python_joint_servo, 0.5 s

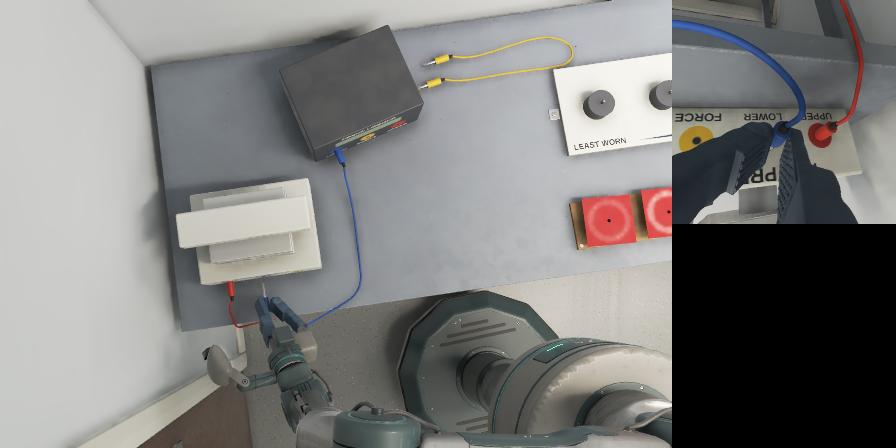R joints -74 75 95 65 -48 14, 354 545 967, 76 22 -62, 0 94 34, 11. Torso joints 495. Base. Camera 335 393 2311, 11 -2 -99, -21 -98 -1
arm.servo_j([-1.300, 1.318, 1.656, 1.138, -0.830, 0.250])
arm.gripper.move(0.011)
torso.move(0.495)
base.move(0.000, 0.000, 0.000)

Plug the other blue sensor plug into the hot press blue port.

arm.servo_j([-1.255, 1.356, 1.616, 1.077, -0.814, 0.265])
arm.gripper.move(0.000)
